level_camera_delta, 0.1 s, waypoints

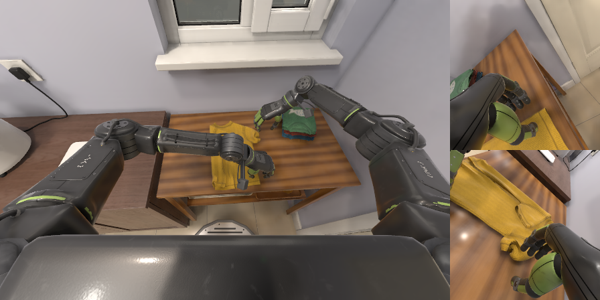R 185 537 460, -3 100 0, -100 -3 -8, 44, tips 15 17 125, 21 77 126, 4 76 125, -13 77 121, -28 79 110. L 131 553 236, 4 100 2, -100 4 -8, 32, tips 15 -23 125, 21 -70 125, 4 -70 125, -12 -71 122, -28 -73 109. Base. Head 0 57. Camera 597, 0 84 54, 100 0 0

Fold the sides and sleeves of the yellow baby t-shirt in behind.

R495503504500500498494t500506499i500497499m500501500r500499500l500500500 L500502500500500500499t500500500i500500500m500499500r500500500l500500500 B500500500
